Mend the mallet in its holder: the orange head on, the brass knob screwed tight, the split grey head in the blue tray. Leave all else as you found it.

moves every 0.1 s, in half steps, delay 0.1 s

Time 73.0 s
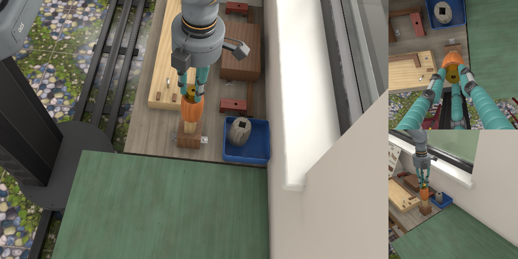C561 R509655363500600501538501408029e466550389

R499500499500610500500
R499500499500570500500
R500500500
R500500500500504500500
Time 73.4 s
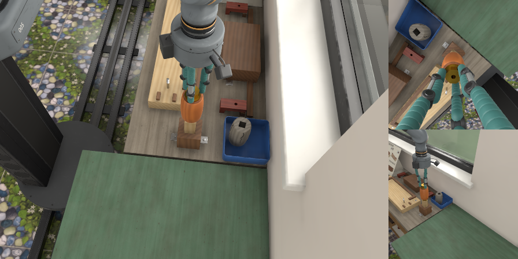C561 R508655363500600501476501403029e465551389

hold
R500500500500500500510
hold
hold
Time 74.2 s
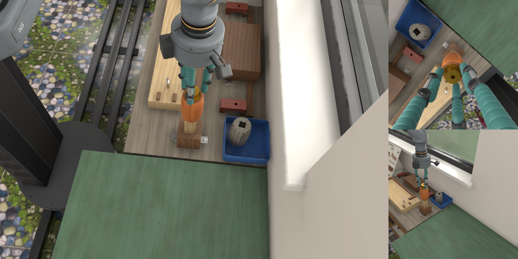C561 R508655363500600500482500402040e465551389

R500500500500384500500
R499500501500382500500
R500500500500382500500
R501500499500380500500
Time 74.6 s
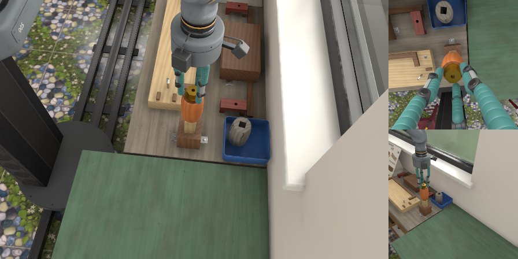C561 R508655363500600500561500421040e466550389

R500500500500382500500
R500500500500382500500
R500500500500382500500
R500500500500382500500
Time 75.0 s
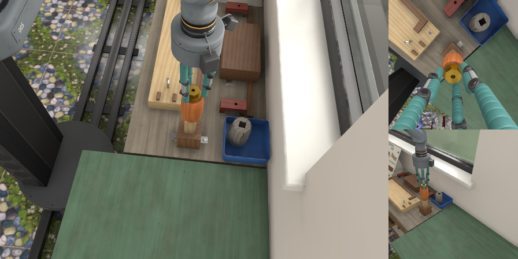C561 R508655363500600500600500498040e467548388

R500500500500382500500
R500500500500382500500
R500500500500380500500e502498496
R500500500499382501500
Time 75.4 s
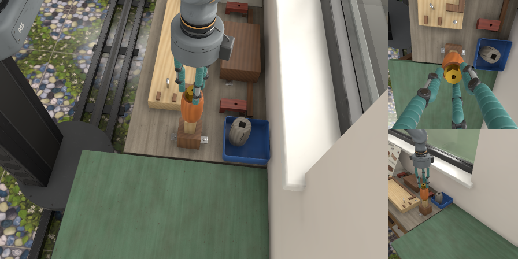C561 R508655363500600500565500576040e467546386

R500500500499382501500
R500500500500382500500
R501500499500382500500
R500500500500382500500
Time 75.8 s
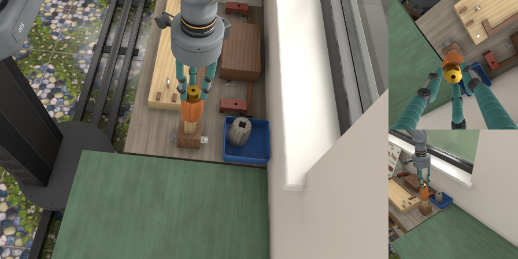C561 R509655363501600500482500598040e468545385

R500500500499380501500
R500500500499382501500
R499500501501382501500
R500500500501382501500
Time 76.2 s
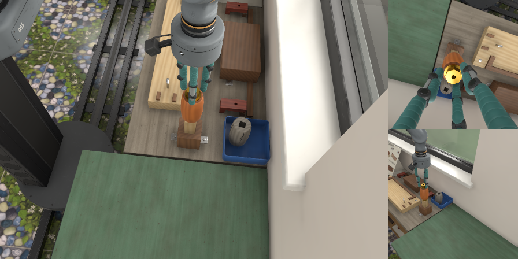C561 R508655363500600500413500548040e468543383

R500500500500382500500
R500500500500388500500e500498497
R500500500500410500500
R500500500500442500460
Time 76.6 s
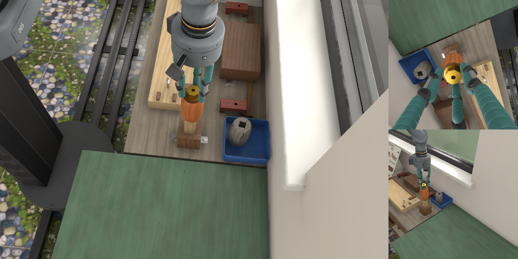C561 R508655362500600500406500467040e469542381

R500500500500470500500
hold
hold
hold
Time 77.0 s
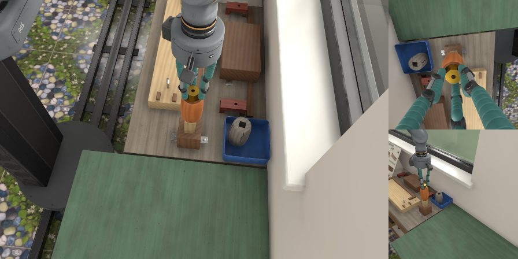C561 R508655362500600500414500449030e469542381

hold
R500500500500508500500
R500500500500550500500
R500500500500596500500
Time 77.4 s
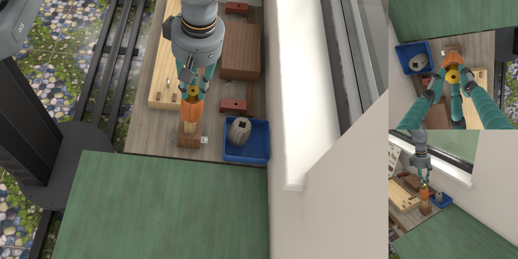C561 R508655363500600500411500455030e469542381

R500500500500616500500
R500500500500618500500
R500500500501620499500
R500500500501622499500
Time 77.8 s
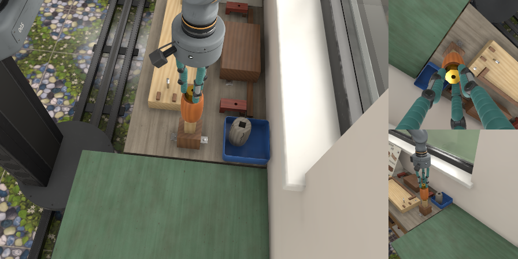C561 R509655363500600500407500537030e469543383

R500500500500620500500
R500500500500620500500
R500500500501620499500
R500500500501620499500
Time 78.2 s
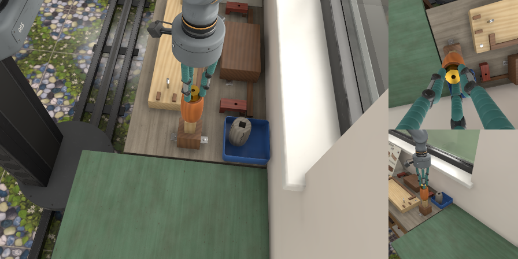C561 R508655363499600500471500596029e468545384

R500500500499620499500e494508514
R500500500499622499500
R500500500499620499500
R500500500499620499500
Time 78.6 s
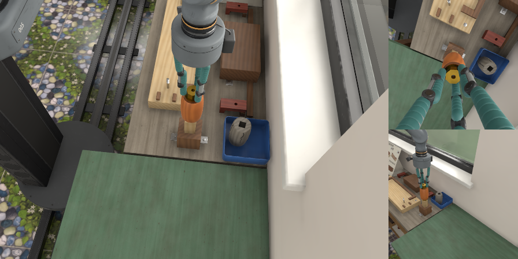C561 R508655363499600500557500582029e468546386

R501500499499620499500
R500500500499620499500
R500500500499620499500
R500500500499620499500
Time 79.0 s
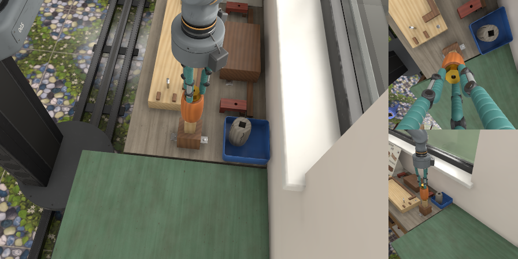C561 R508655363500600500600500507029e467548387

R501500499500622500500e495516510
R501500499500622500500
R500500500499620499500
R500500500499620499500
